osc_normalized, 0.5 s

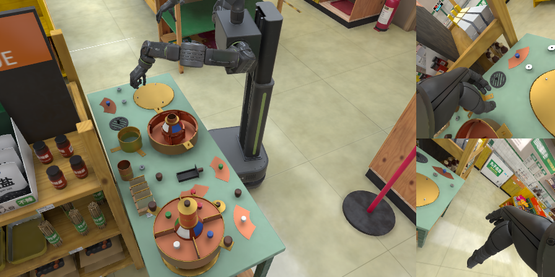R 367 -389 278, 0 0 -100, 100 0 0, 81, tips 13 -10 103, 18 89 104, 3 90 105, -11 90 102, -24 88 86. L 550 117 215, -11 -3 -99, -97 -22 11, 23, tips 13 -21 105, 20 -56 105, 5 -57 105, -8 -34 56, -18 -33 50. Base. Camera 453 1388 1170, -13 -66 -74, -98 18 1

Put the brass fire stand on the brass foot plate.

[0.001, 0.003, 0.000, 0.000, 0.000, 0.000, -1.00, 0.000, 0.000, 0.000, 0.000, 0.000, 0.000, 0.000, 0.000, 0.000, 0.000, 0.000, 0.000, 0.000, 0.000, 0.000, 0.318, 0.569, -0.268, -0.040, 0.109, 0.255, 0.82, 0.004, -0.046, -0.010, -0.001, 0.023, -0.007, 0.000, 0.017, -0.006, 0.001, -0.001, -0.011, 0.002, -0.001, -0.009, 0.000, 0.000, 0.000]
